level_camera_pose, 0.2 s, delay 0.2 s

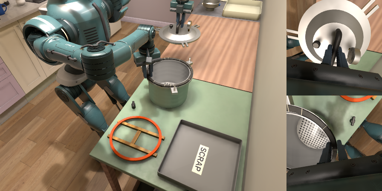R -7 556 708, 1 100 -1, -95 0 -32, 17. L 178 457 1009, -1 100 0, 90 1 -43, 14. Base. Camera 1486, -4 70 71, 100 5 0
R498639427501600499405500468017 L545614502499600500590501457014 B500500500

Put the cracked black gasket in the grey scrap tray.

R498639427501600499405500468000 L545613502499600500590501457000
